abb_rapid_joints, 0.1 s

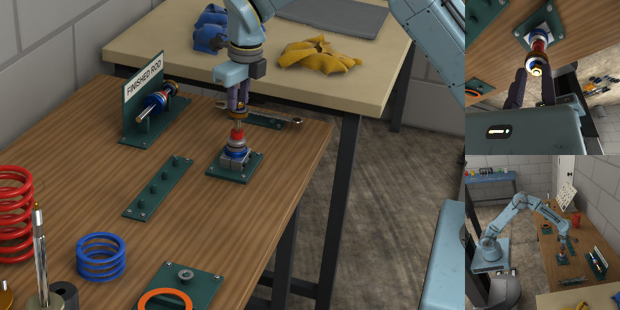R joints -1 40 -21 89 -1 63 157, 608 -122 157, 0 0 -100, -33 -94 0, 26. Torso joints 448. Camera 197 1211 860, 26 -82 -51, -94 -33 6
MoveAbsJ [-0.7,39.6,-20.9,89.3,-0.9,63.4,156.6], vmax, fine, tool0;
g_MoveTo 26.1;
Set_torso [448.3];

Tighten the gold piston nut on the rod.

MoveAbsJ [3.2,39.2,-15.1,88.3,-5.4,63.2,138.0], vmax, fine, tool0;
